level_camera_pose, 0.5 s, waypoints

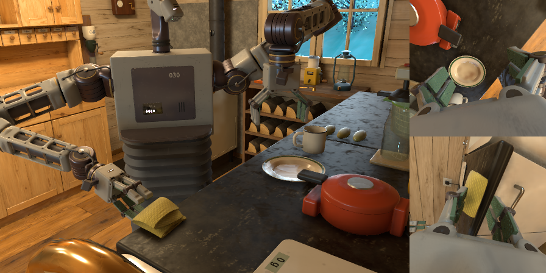R -176 462 782, 77 27 -58, -21 96 17, 52. L 187 277 879, 0 100 0, -99 0 -12, 112. Camera 1383, -1 34 94, 100 3 0
R456616445577527442479596517052 L547569470500600500401500488112

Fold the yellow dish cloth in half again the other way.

R456616446578521441484598513052
